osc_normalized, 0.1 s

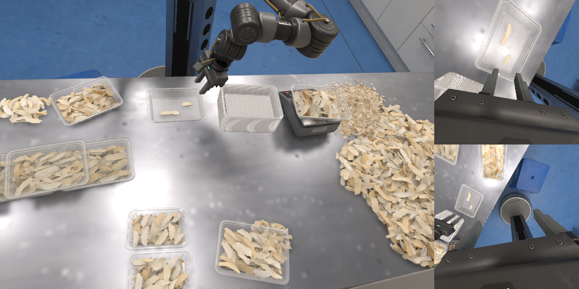R 412 53 418, 0 0 -100, 0 -100 0, 110. L 352 390 133, 10 -31 -95, -51 -83 22, 35. Camera 978 745 892, -51 -19 -84, -56 81 16

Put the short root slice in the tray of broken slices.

[0.000, -0.001, 0.000, 0.000, 0.000, 0.000, -1.00, 0.007, -0.041, -0.091, 0.059, 0.017, -0.054, 0.36]
